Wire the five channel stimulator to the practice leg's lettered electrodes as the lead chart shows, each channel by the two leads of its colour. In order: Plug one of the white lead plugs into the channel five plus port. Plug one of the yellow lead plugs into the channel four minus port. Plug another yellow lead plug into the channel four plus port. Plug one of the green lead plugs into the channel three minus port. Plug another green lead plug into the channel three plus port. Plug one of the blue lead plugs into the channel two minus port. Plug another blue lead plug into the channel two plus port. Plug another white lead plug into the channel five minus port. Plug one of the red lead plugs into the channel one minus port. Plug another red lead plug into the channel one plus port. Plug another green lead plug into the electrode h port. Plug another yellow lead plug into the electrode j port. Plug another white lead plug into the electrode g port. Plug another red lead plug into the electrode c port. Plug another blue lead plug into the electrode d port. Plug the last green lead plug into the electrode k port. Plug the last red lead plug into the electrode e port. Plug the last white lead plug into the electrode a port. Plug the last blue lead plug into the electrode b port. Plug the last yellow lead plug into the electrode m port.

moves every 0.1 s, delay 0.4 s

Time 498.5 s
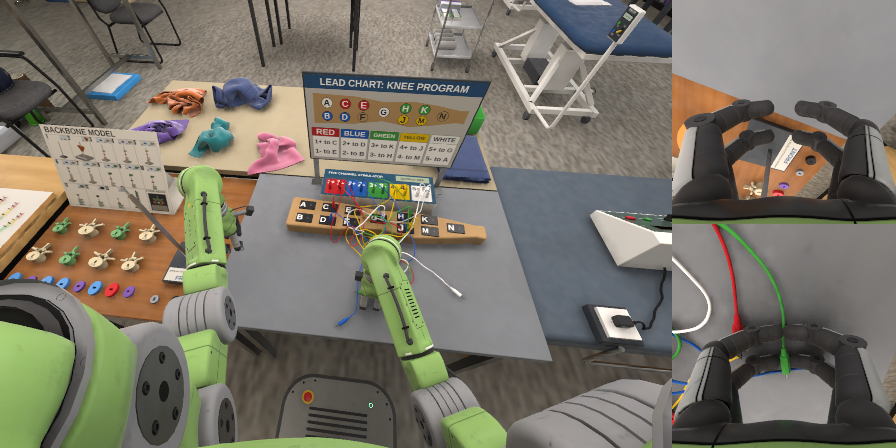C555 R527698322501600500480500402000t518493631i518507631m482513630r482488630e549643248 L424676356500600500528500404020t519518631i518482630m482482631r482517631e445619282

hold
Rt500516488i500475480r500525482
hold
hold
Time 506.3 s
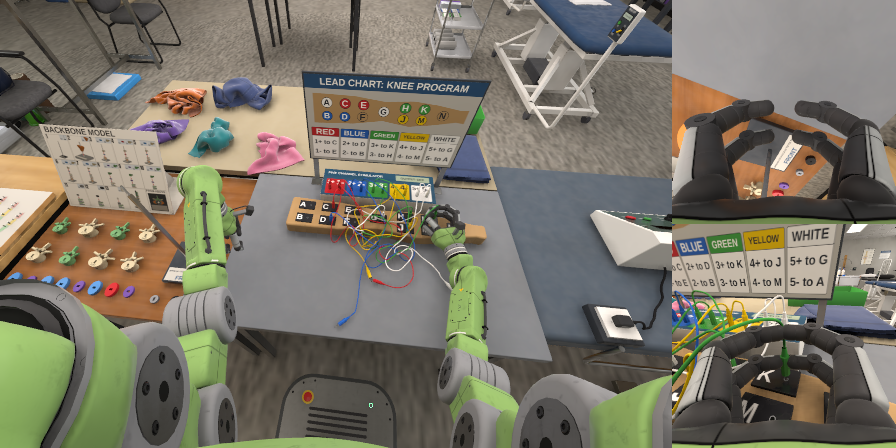C555 R582673385485500599599500515000t518495630i518505630m482510628r482491629e562641259 L424676356500600500528500404020t519518631i518482630m482482631r482517631e445619282

R499514496499500501500
R499515496
R499516497
hold
R499511497m500474482
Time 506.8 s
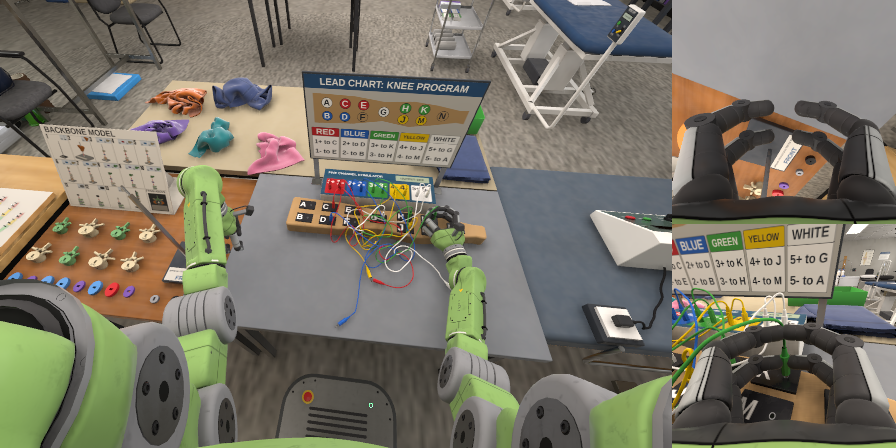C555 R582674385486499599599499514000t518495630i518505630m482510628r482491628e562642261 L424676356500600500528500404020t519518631i518482630m482482631r482517631e445619282

R499506499
R499502500
R499500500
R499499500
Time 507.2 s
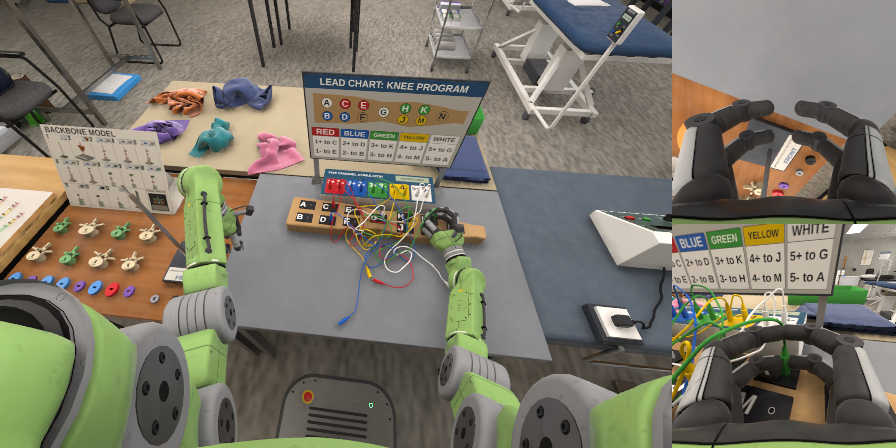C555 R582676385485499599599499515000t518495630i518505630m482511628r482491628e563642261 L424676356500600500528500404020t519518631i518482630m482482631r482517631e445619283

R499498500
hold
hold
R499500500t501515488i500476480m500476484r500523484 L509493497500502500500
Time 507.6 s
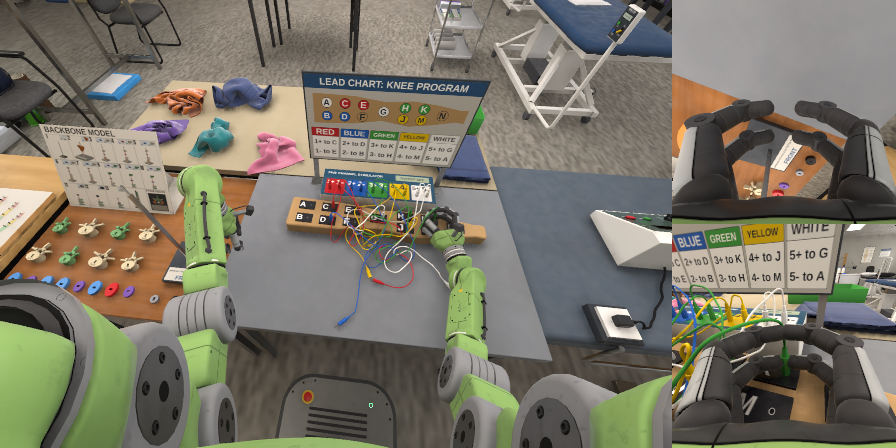C555 R582675385486500599599500514000t518495630i518505630m482511628r482491628e562642260 L424676356500600500528500404020t519518631i518482630m482482631r482517631e444619282

Rt501505494i500489491m500487493r500511493 L521488494500504500500
R500500500t500493499i500506498m500501500r500497500 L537489491500506500500
Rt500489501i500513501m500507502r500491502 L549494488500509500500
Rt500489502i500514501m500508502r500491502 L558498486500511500500
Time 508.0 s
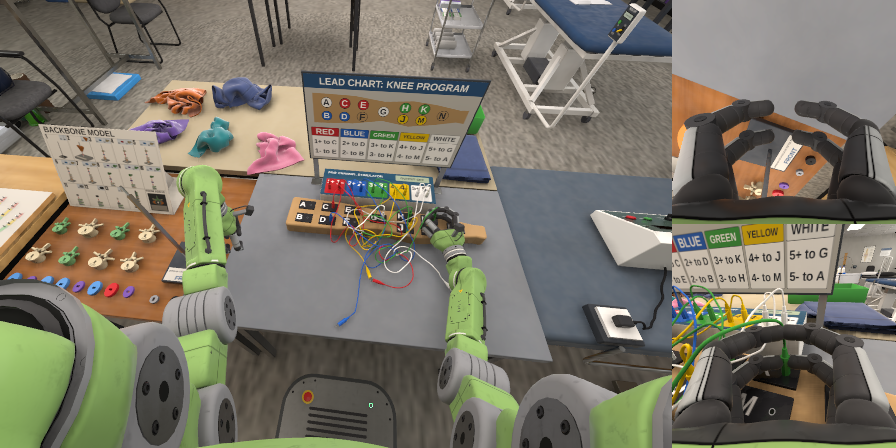C555 R582675384486500599599500514000t518495630i518505630m482511628r482491628e562642259 L424676355500600500528500404020t519518631i518482630m482482631r482517631e444619281

Ri500509502m500507502r500492502 L563500485499512499500
R500499496t500498501m500502501r500498501 L566503484499512499500
R501498491t500501500 L566504484500513499500
R502496484t500501500i500499500m500499500 L566505484500513499500
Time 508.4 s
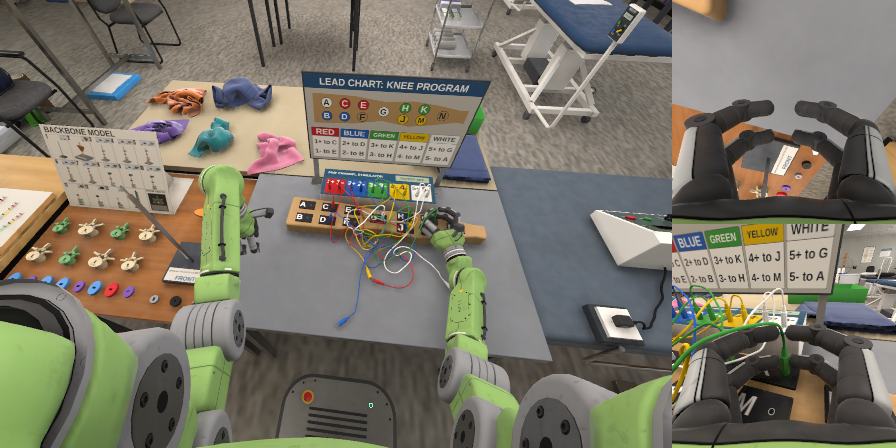C555 R582675385485500599599500515010t518486630i518512630m482514630r482486630e562642260 L441672352499600501518501402020t519518630i518482630m482482631r482517631e449618276

R503493479 L566506484500514499500e514505498
R503492472 L566508484499514499500
R504491467t500500499 L566509484499513499500
R505490464 L566509484500513499500
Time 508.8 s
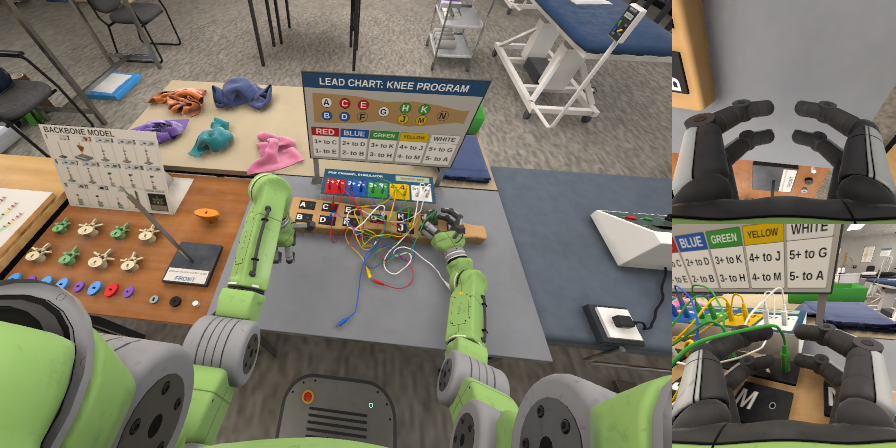C555 R582675382486500599599501514020t519482631i518518631m482518631r482482631e561642258 L469673345499600500499500400020t519518630i518482630m482482631r482517631e456618269

R506487464 L565510484500513499500
R512482474498500499500 L565511484500512499500
R518478486493499498500 L564513484500511498500
R520482494483499497500 L558514487500509498500
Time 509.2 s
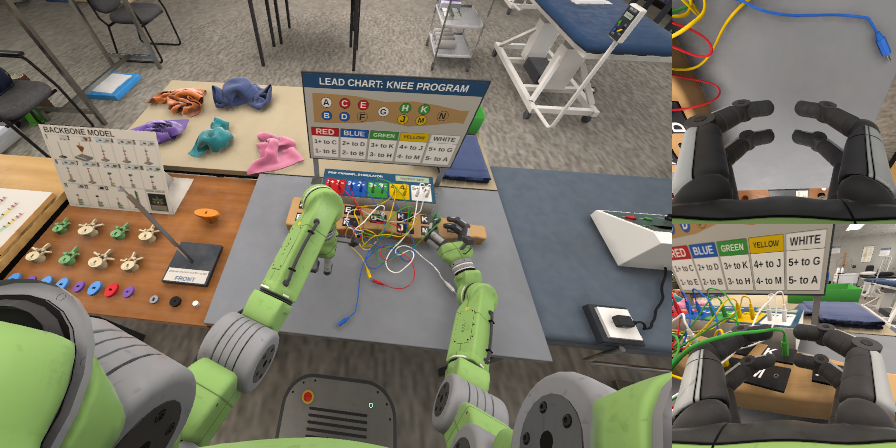C555 R584672370486501599599500514019t519482631i518517631m482518631r482482631e557643248 L496676339499600500480499402020t519518630i518482630m482482631r482517631e462619269

R519491494474499496500 L550515489500508499500
R518496492468499494500 L537514491500506499500
R516500489465499494500 L525513493500504498500
R514502488465499493500 L512508496501502498500
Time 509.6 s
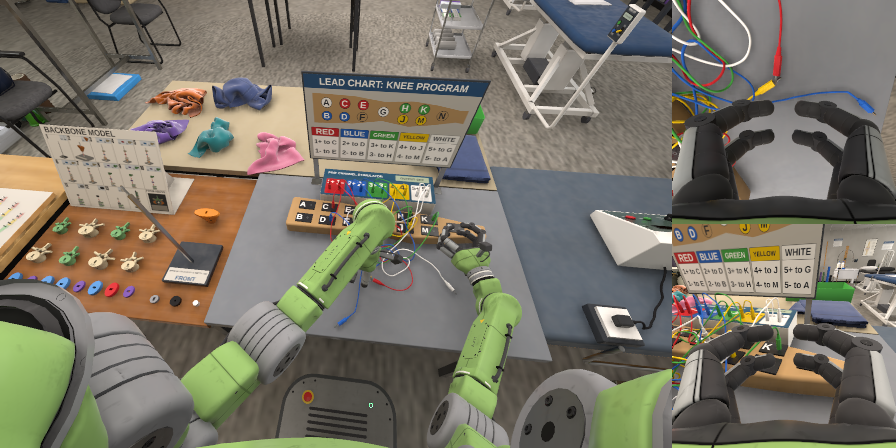C555 R590665362485508599599500515019t519482630i518517631m482518631r482482631e554641241 L523682333499600500464499407020t519518630i518482630m482482631r482517631e473619273

R512503487465499493500 L503503499501501499500
R510505486464499493500 L499500500
R508507484464499494500
R507508482464499494500
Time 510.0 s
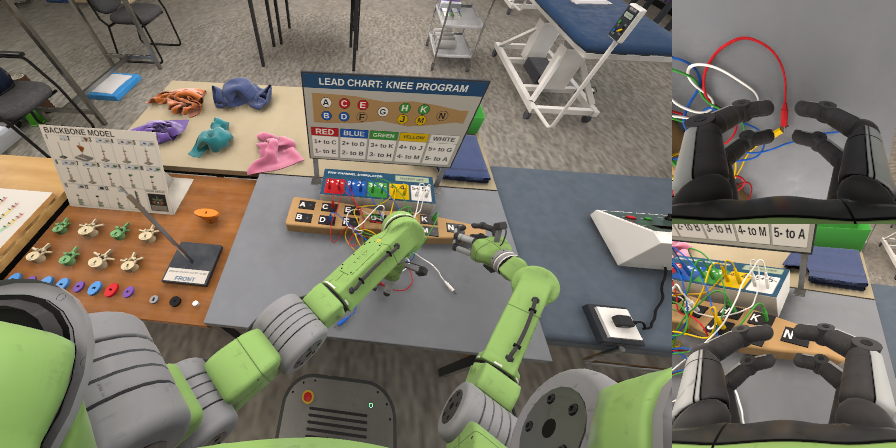C555 R597666357486552584599499517019t519482630i518517631m482518631r482482631e556633244 L537688329499600499457499410020t519518631i518482630m482482631r482517631e482619276

R506509480465499494500
R503509478468498494500
R500509476472498495500
R498509476480499497500
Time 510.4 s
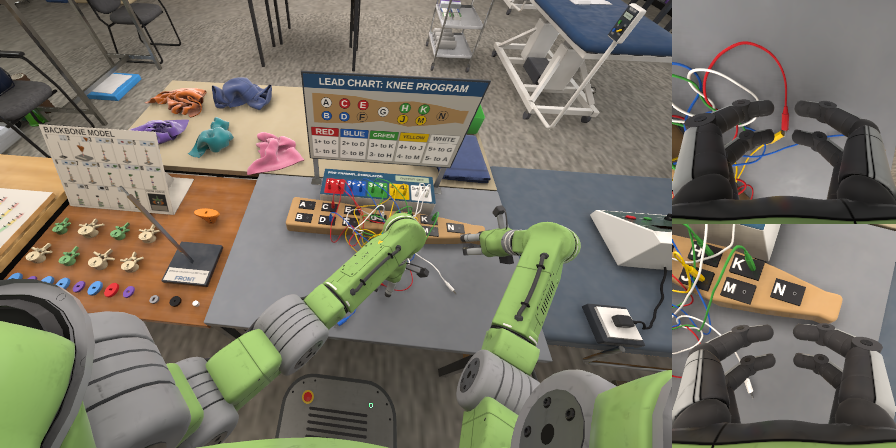C555 R602670350492587548598499519019t519482630i518517631m482518631r482482631e563623255 L538688329500600500456500410020t519518630i518482630m482482631r482517631e482619276

R496508478488499498500
R496505486
R497502494
hold
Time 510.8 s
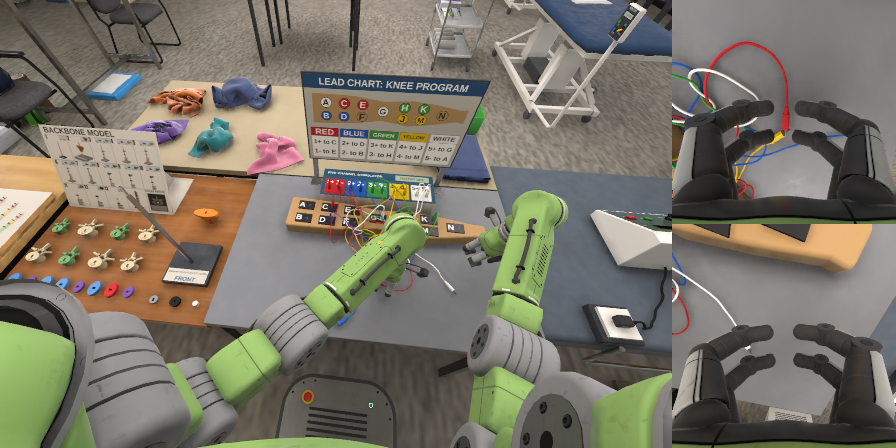C555 R604674339499600508598499520019t519482630i518517631m482518631r482482631e567616266 L538688329500600500456500410020t519518630i518482630m482482631r482517631e482619276

R498500500
hold
hold
R498499499
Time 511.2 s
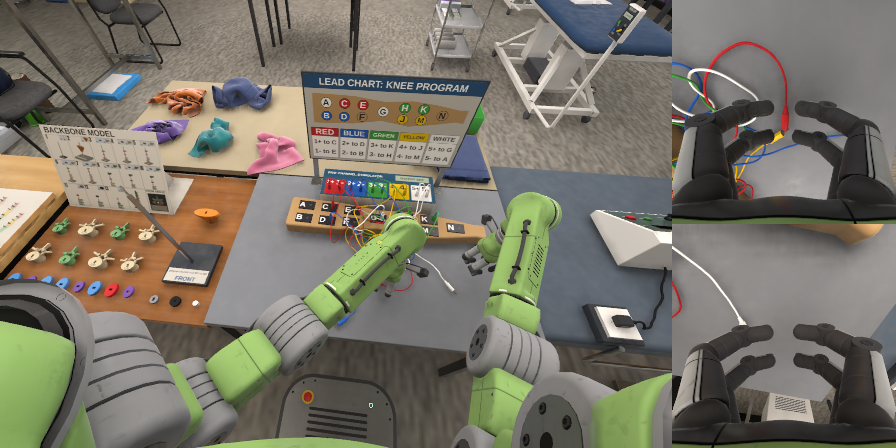C555 R604676335500600501598500521019t519482630i518517631m482518631r482482631e567615266 L538688329500600500456500410020t519518630i518482630m482482631r482517631e482619276

R497499499 L498499499
hold
hold
hold
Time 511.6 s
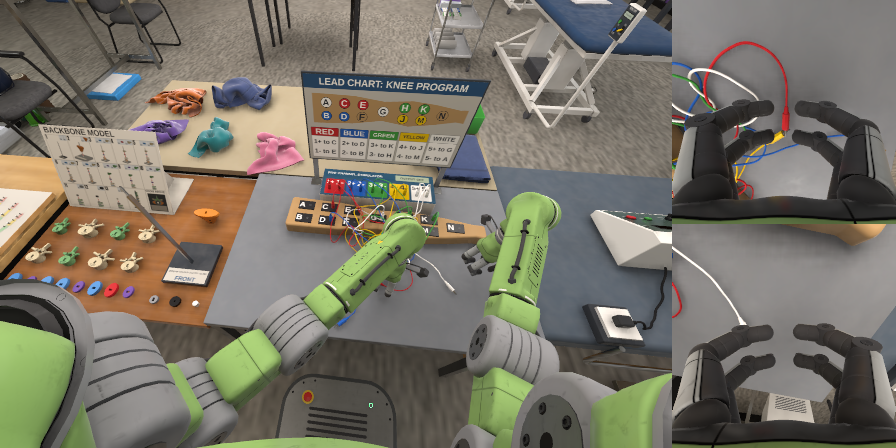C555 R604676335500600501598500521019t519482630i518517631m482518631r482482631e567615266 L538688329500600500456500410020t519518630i518482630m482482631r482517631e482619276

L497512498500501500500
L496524496500502500500
L496523496
L499514498
L499508499
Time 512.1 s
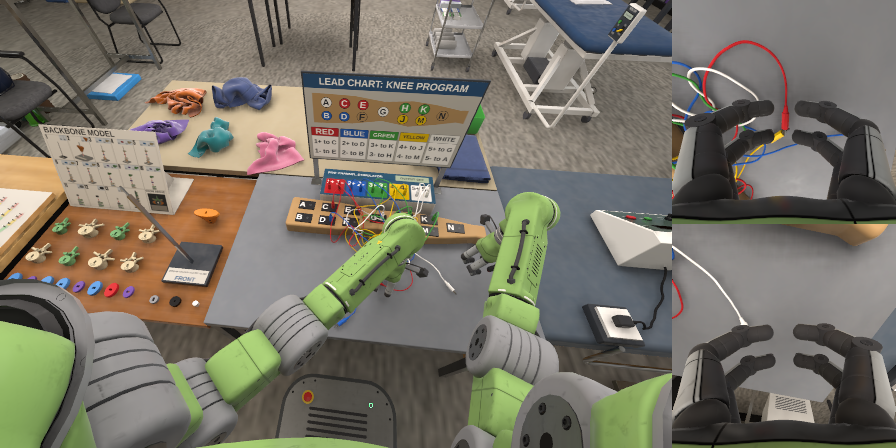C555 R603676335500600501598500521019t519482630i518517631m482518631r482482631e567615266 L538688329500600500456500410020t519518631i518482630m482482631r482517631e482619276

L499505499
L499503499
L499503499
hold
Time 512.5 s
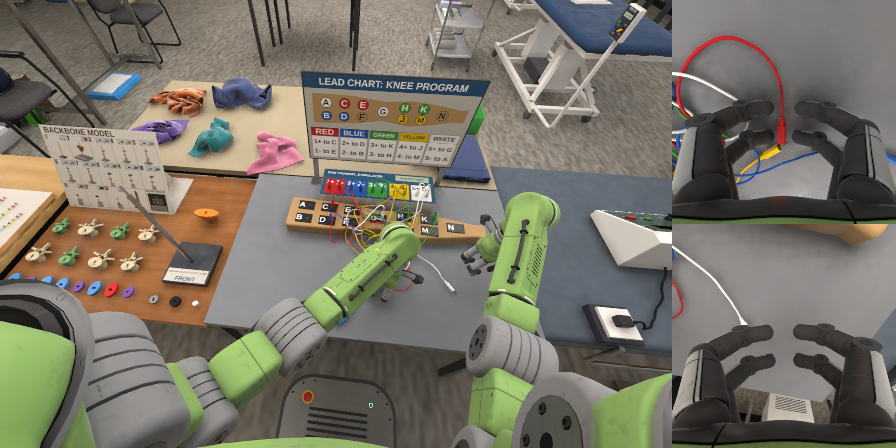C555 R603676335500600501598500521019t519482630i518517631m482518631r482482631e567615266 L537696328499600500455500411020t519518630i518482630m482482631r482517631e482622276

Lr500501500
Lm500501500
Li500500501
Lm500500501
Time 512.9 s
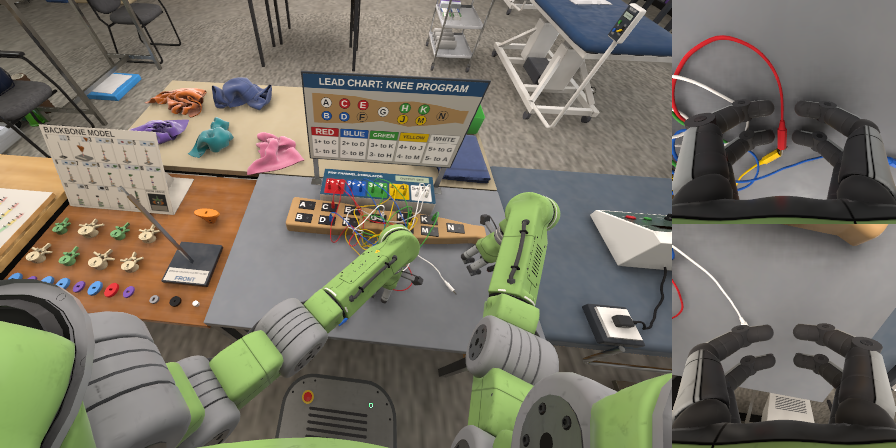C555 R603676335500600501598500521019t519482630i518517631m482518631r482482631e567615266 L537698329500600500455500411020t519518630i518482630m482482630r482517630e482623276

Lt500500501
Lr500500501
hold
Lt500497501i500502501m500502501r500498501
Lt500495500i500505500m500505500r500495500
hold
Lt500496500i500505500m500505500r500495500
Li500505500m500505500r500495500
Lt500497500
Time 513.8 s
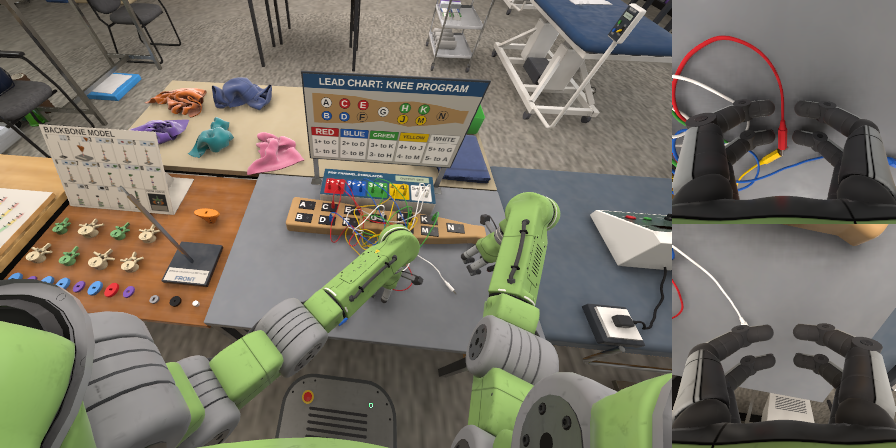C555 R603676335500600501598500521019t519482630i518517631m482518631r482482631e567615267 L537698329500600500455500411018t519517631i518483631m482483631r482517631e482623276

Lt500497500i500505500m500499500r500501500
Lt500497500i500505500
Lt500496500
Li500504501
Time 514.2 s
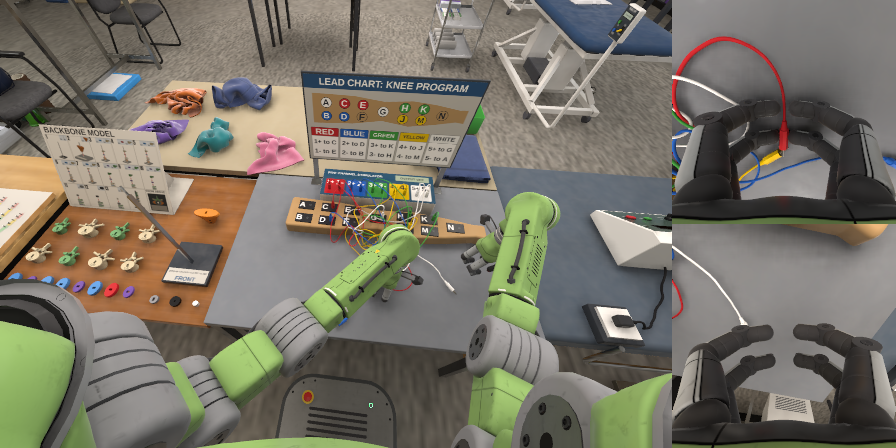C555 R603676335500600501598500521019t519482630i518517631m482518631r482482631e567615266 L537698329500600500455500411007t519511630i518489630m482488630r482512630e482623276

Lt500496501i500504501
Lt500496500i500505500
Lt500497497i500506496m500506497r500494497
Lt500489491i500517487m500517490r500483490
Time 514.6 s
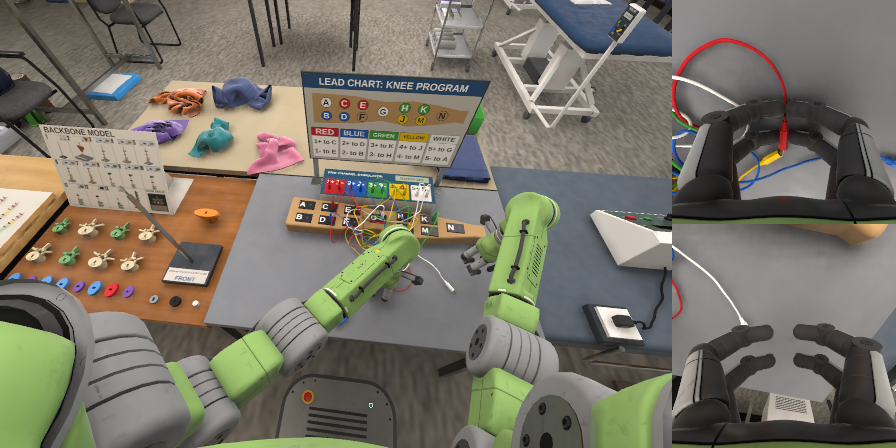C555 R603676335500600501598500521019t519482630i518517631m482518631r482482631e567615266 L537698329500600500455500411000t519508630i518494630m482488630r482513630e482623276

Lt500483486i500526478m500525482r500475482
Lt500481486i500527477m500526481r500474481
hold
Lt500482486
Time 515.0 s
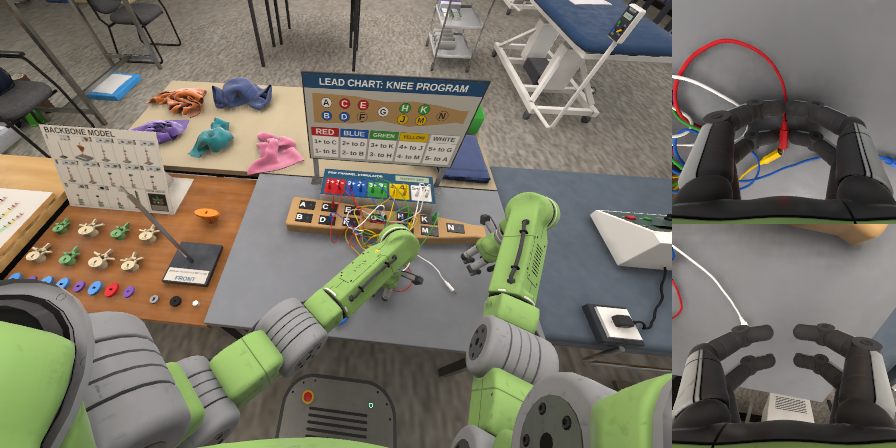C555 R603676335500600501598500521019t519482630i518517631m482518631r482482631e567615267 L537698329500600500455500411000t519507631i518494631m482488630r482512630e482623276

Lt500482486
hold
hold
L498498499e500502500
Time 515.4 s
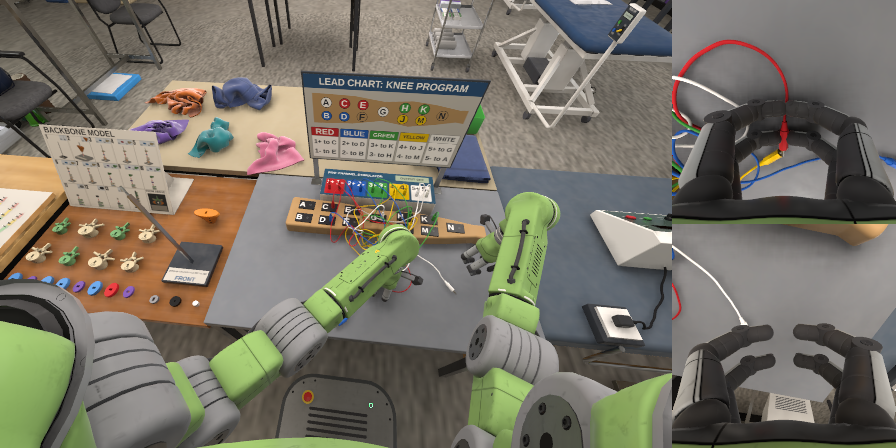C555 R603676335500600501598500521019t519482630i518517631m482518631r482482631e567615267 L537698329500600500455500411000t519507630i518495630m482491628r482510629e482623276

L498493499e499501500
L499485499i500527477e499498499
L499477500t500481485
L495471505500498499500
L490467511500495498500
L487466521500489491500
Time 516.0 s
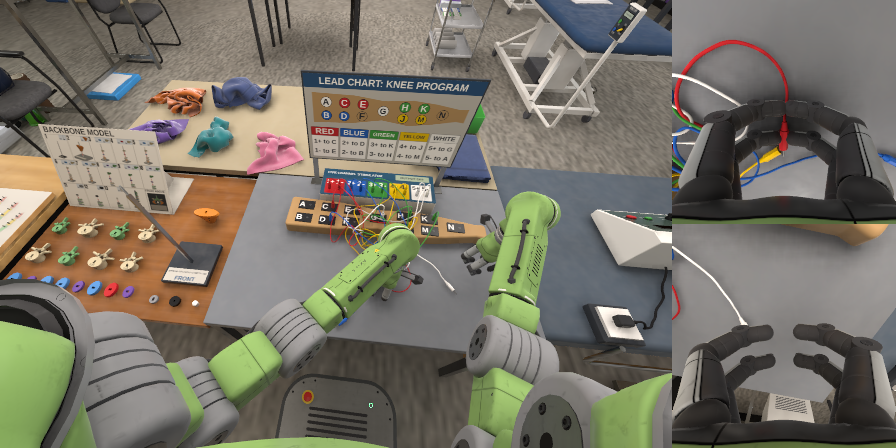C555 R603676335500600501598500521019t519482630i518517631m482518631r482482631e566615266 L537696328500600500455500411000t519507630i518495630m482491629r482510629e481623275

L486468528500483482500
L486474530502479476500
L486479528505478473500
L488484526507478473500
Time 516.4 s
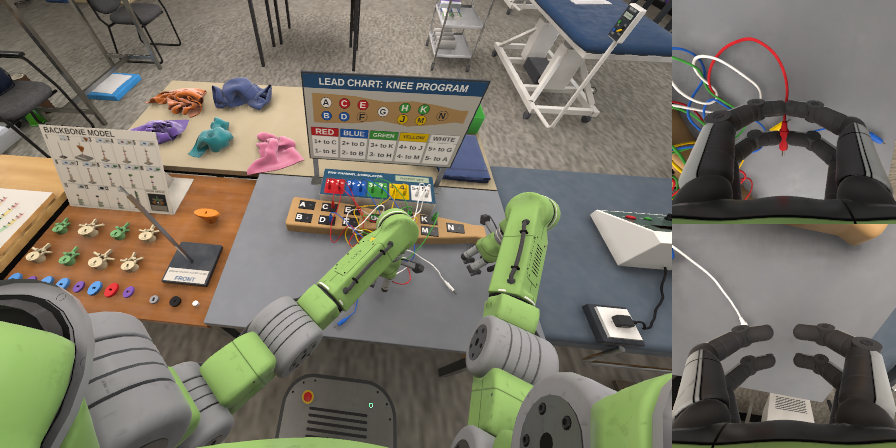C555 R603676335500600501598500521019t519482630i518517631m482518631r482482631e566615266 L534684332503600501459502409000t519506631i518495630m482491628r482510629e479620276

L489486525510478473500i500528476
L490489524512479473500
L491490525514479473500
L492491526515479474500
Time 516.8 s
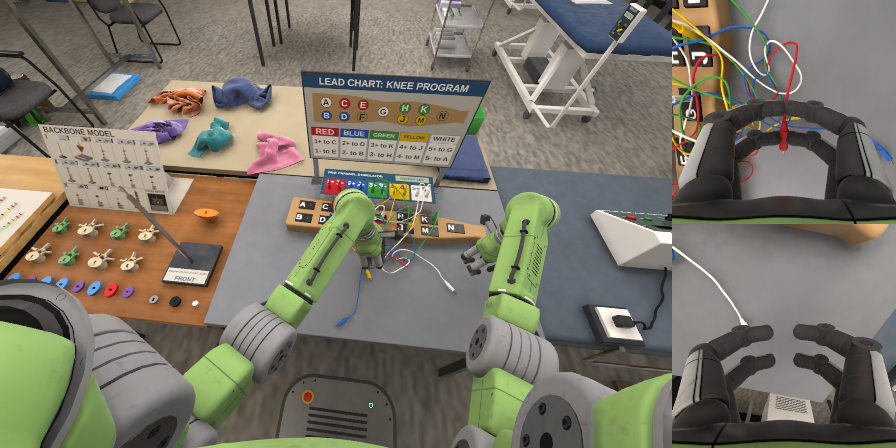C555 R603676335500600501598500521019t519482630i518517631m482518631r482482631e567615266 L530673344536593511492515401000t519506630i518495630m482491628r482510629e469621273

L491492526516478475500
L491493527517478475500
L492493528517477476500
L493493530516476477500m500526481
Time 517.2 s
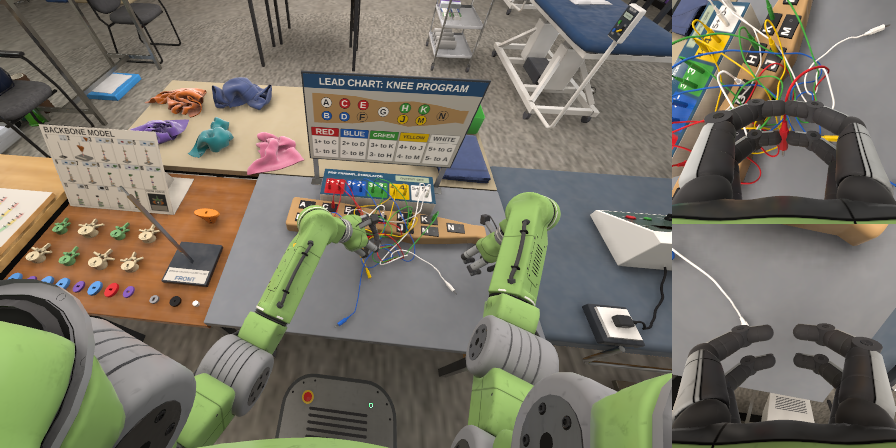C555 R603676335500600501598500521019t519482630i518517631m482518631r482482631e567615266 L527667357561569539530526408000t519506630i518495631m482491628r482510629e459628263

L493496530515476478500i500528475
L494498525512479482500
L497498519508483486500r500474481
R499499499 L499497516506485489500
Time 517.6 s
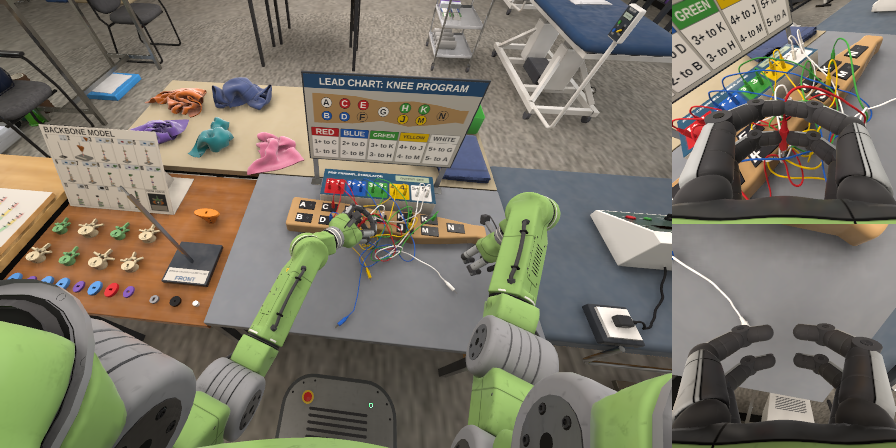C555 R603676335500600501598500521019t519482630i518517631m482518631r482482631e567615266 L524663370561535571566527430000t519506630i518495631m482491629r482510628e456635255

L498498517505485489500
L496500522504482489500
L495502526503479488500
L496508523501482491500
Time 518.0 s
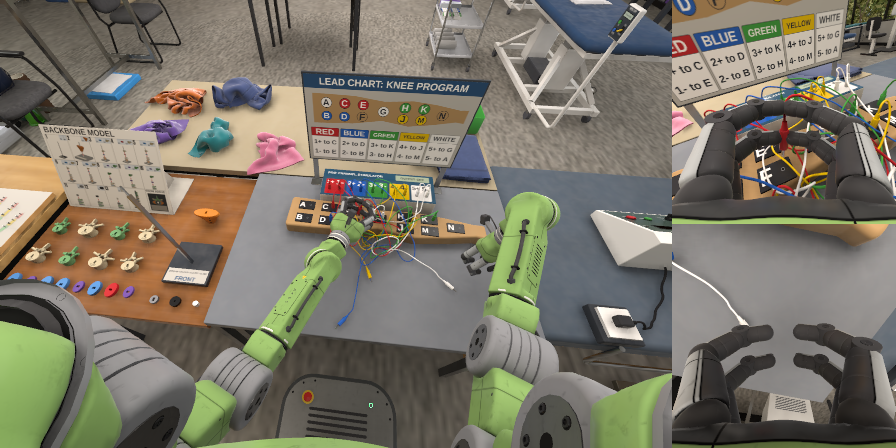C555 R603676335500600501598500521019t519482630i518517631m482518631r482482631e567615266 L521661381544510589588517455000t519505630i518495631m482491629r482510629e458635258

L497512517500488495500
L498508509
hold
L499499498499499500500
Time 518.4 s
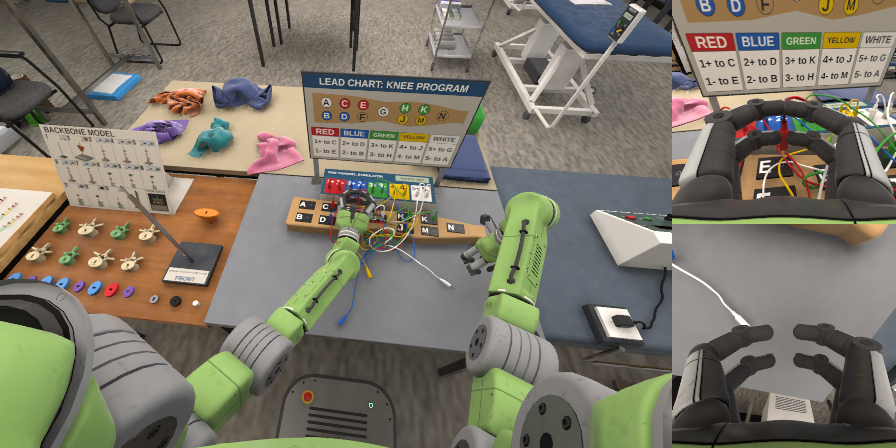C555 R603676335500600501598500521019t519482630i518517631m482518631r482482631e567615266 L519661391519500598598503481000t519505630i518495632m482491629r482510629e467628270

hold
hold
hold
hold
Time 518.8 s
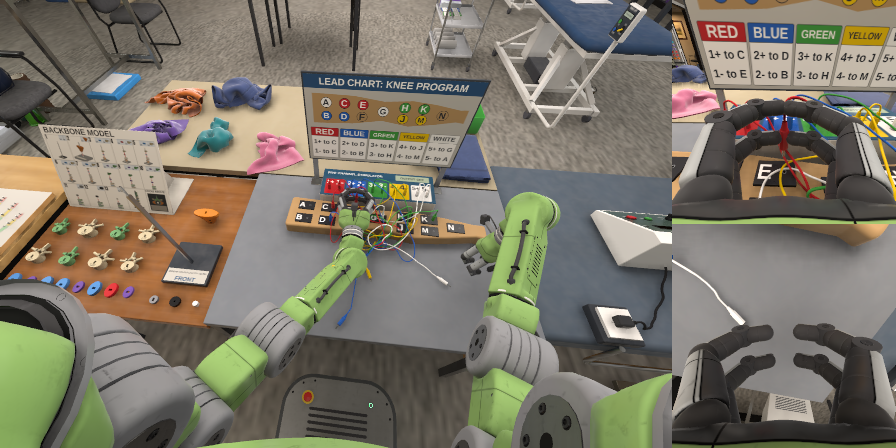C555 R603676335500600501598500521019t519482630i518517631m482518631r482482631e566615266 L518664394512500599599500488000t519505630i518495632m482491629r482510629e472628276

hold
hold
hold
hold
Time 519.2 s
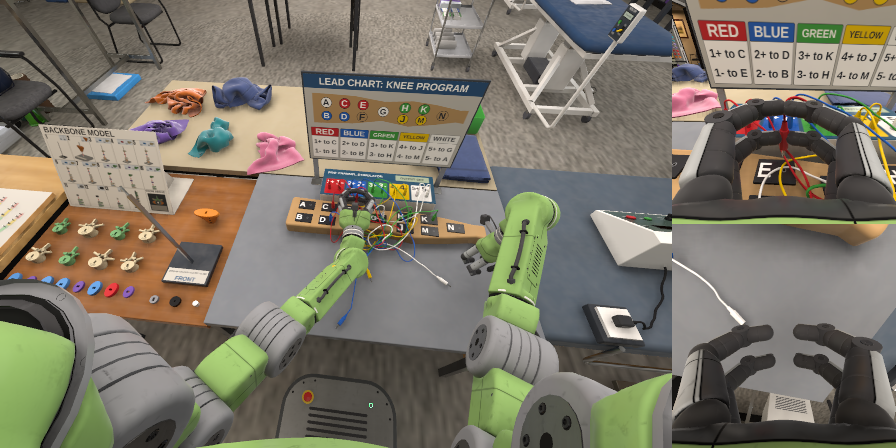C555 R603676335500600501598500521019t519482630i518517631m482518631r482482631e567615266 L518664394512500599599500488000t519505630i518495632m482491629r482510629e472628276

hold
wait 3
Li500529474
hold
hold
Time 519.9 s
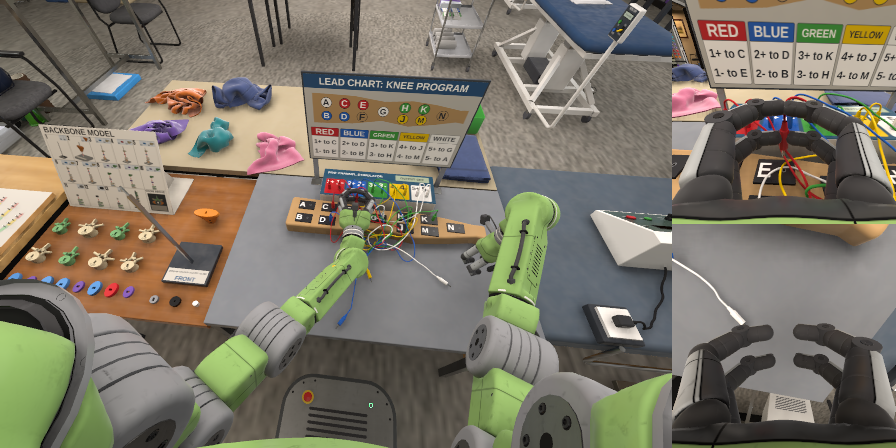C555 R603676335500600501598500521019t519482630i518517631m482518631r482482631e567615266 L518664394512500599599500488000t519505630i518495632m482491629r482510629e472628276

L495501501
L490503503
L489508504
L492513503
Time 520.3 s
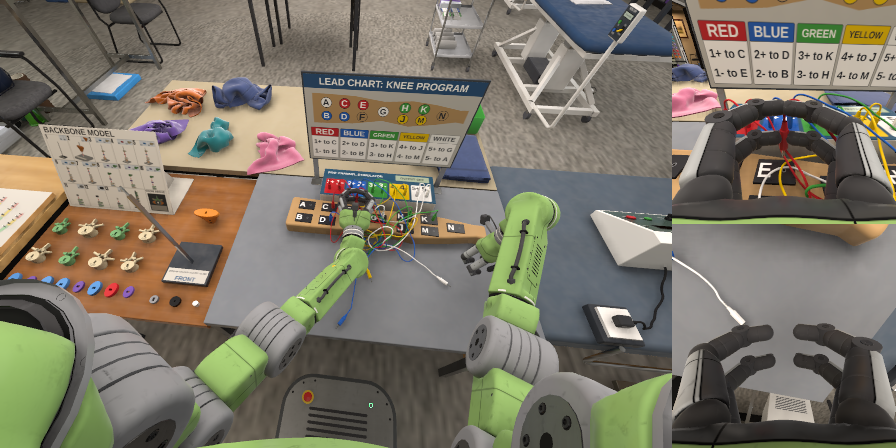C555 R603676335500600501598500521019t519482630i518517631m482518631r482482631e567615266 L518664394512500599599500488000t519505629i518495632m482491629r482510629e472628276

L496514502
L498512500
L499508499
L500504498
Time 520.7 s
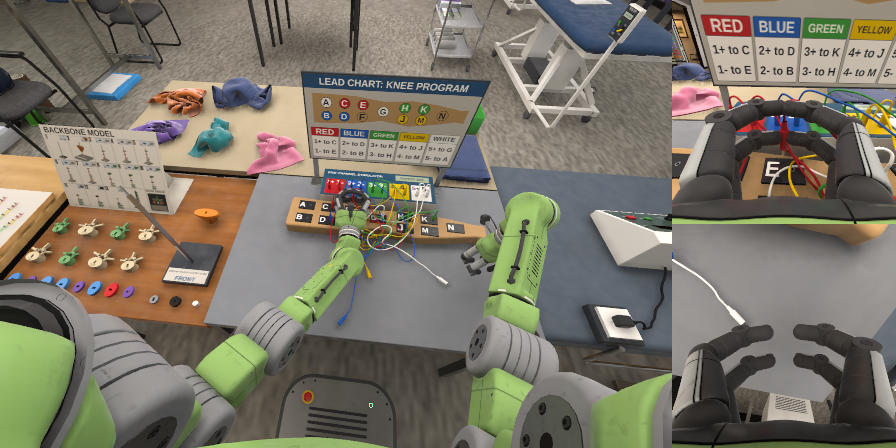C555 R603676335500600501598500521019t519482630i518517631m482518631r482482631e567615266 L515667396512500599599500488000t519505630i518495632m482491629r482510629e471629277

L503502496
L507501493
L509500491
L510499490
